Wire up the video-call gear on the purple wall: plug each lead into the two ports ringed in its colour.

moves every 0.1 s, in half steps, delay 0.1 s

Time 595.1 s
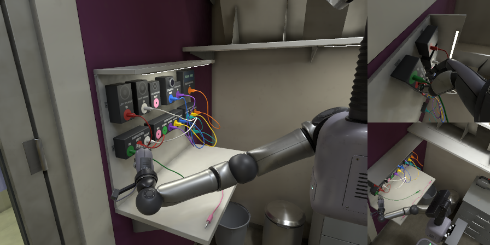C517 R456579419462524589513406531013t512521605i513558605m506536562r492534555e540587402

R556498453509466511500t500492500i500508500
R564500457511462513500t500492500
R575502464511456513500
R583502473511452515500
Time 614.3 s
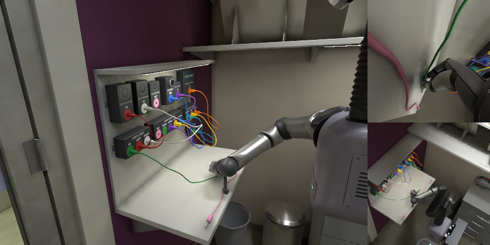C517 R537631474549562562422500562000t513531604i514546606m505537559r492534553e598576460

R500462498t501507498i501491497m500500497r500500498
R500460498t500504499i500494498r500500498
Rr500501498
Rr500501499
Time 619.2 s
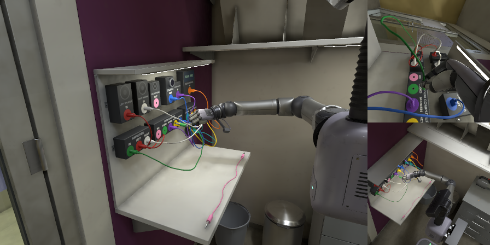C517 R501573474415551511460450423000t511530605i514544606m505538554r492536548e615555463

hold
R483510492498502496500
R467520487497504492500
R451530482495506490500
R447532481495506490500
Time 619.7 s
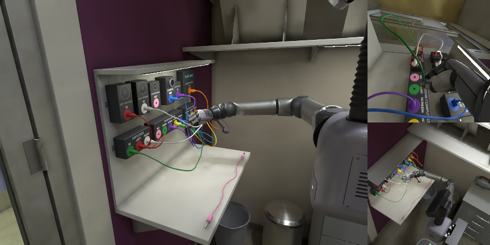C517 R499574473415552511459450424000t511530605i514544606m505538554r492536548e614555463

R455524488
R464514495498504496500
R474504502500502498500
R482500502
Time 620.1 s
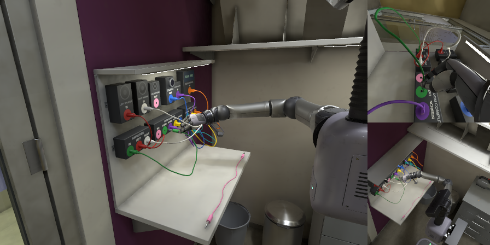C517 R492579472418556512455450426000t511530605i514544606m505538554r492536548e607555464

R486498501
R490498501e490508499
R492498499
R494498501
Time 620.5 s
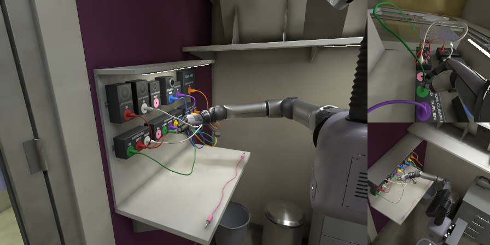C517 R489579472418556513454450426000t511530605i514544606m505538554r492536548e605556464

hold
hold
R498498498
hold
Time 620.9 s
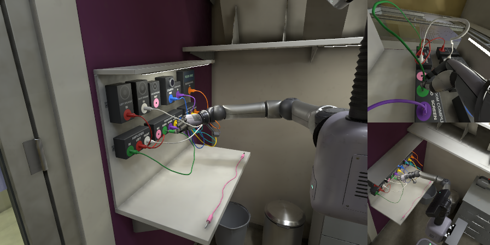C517 R488579473418556513454450426000t511530605i514544606m505538554r492536548e604557464

hold
hold
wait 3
R488496503t502512497i502489496
R475496510t502513496i502488495m500500499r500500499
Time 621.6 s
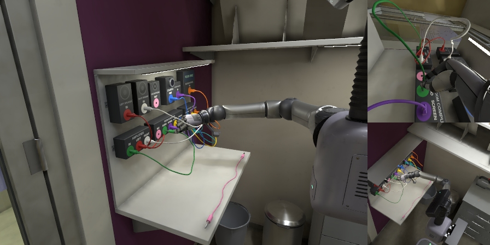C517 R488579473418556513454450426000t511530605i514544606m505538554r492536548e604557464

R462496517
R456498520
R452500522t502515495i502486495
R452500526t502518494i503485494
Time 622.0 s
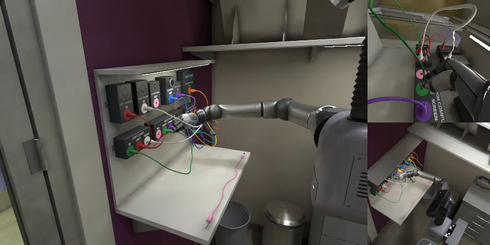C517 R484578474418556512455450426000t513529605i514543605m505538553r492536547e599557464

R456502520t501520493i503483493
Rt501522491i503481491
Rt501526490i504480490
Rt500528489i503479489m500500499
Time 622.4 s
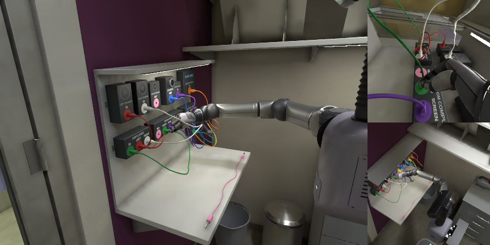C517 R482578475418557512455450426000t515527606i515541605m505538553r492536547e594557464

Rr500501499
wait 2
R487506507
R500508496
R503508494t499521492i501487493m500500502r500499502
